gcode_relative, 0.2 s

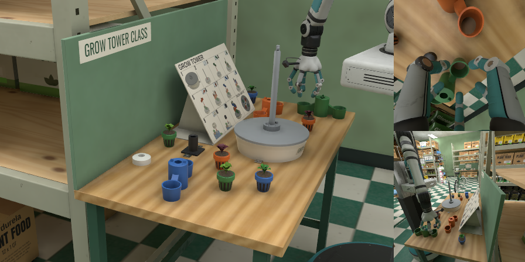R 482 -244 92, 0 1 -100, 1 -100 -1, 70, tips 0 -43 146, 41 -14 147, 26 36 146, -25 35 146, -41 -13 146. Base. Camera -341 1500 655, 58 -73 -37, -78 -62 2

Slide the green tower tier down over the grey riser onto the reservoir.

G91 G1 X-0.1 Y-0.6 Z-25.3 A0.0 B0.0 C0.0 S64.5
M100 (middle) -0.4 -1.4 0.0
